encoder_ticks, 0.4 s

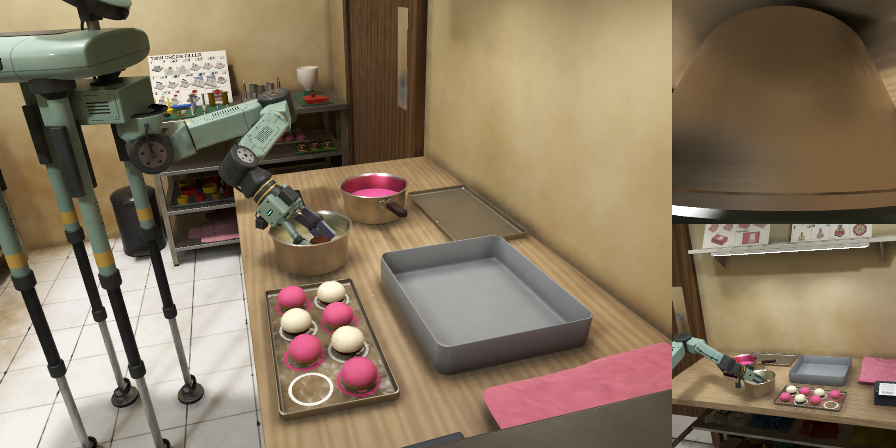R joints -29 100 92 132 -48 -78 -90, 684 -282 48, 70 -27 -66, 35 93 0, 63. Torso joints 594. Base. Camera 780 -1249 556, -5 90 -43, 100 3 -5
1721,3191,3089,3545,1505,1158,1019,63,594,0,0,2048

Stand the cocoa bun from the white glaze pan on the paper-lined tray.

1721,3191,3089,3545,1505,1158,1019,46,594,0,0,2048
